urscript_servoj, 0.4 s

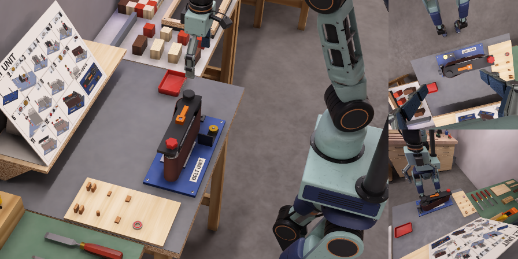R joints -24 14 -40 101 10 69 -19, 465 -79 313, 0 0 -100, 0 100 0, 138. Torso joints 404. Base. Camera 96 1234 1400, 19 -68 -71, -95 -30 3
servoj([-0.4146, 0.2498, -0.6991, 1.7555, 0.1718, 1.1983, -0.3319])
rq_move(0)
set_torso([0.404])
set_base([0.000, 0.000, 0.0000])

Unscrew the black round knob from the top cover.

servoj([-0.4420, 0.2887, -0.7529, 1.7646, 0.2128, 1.1712, 0.0415])
rq_move(74)
set_base([0.000, 0.000, 0.0001])
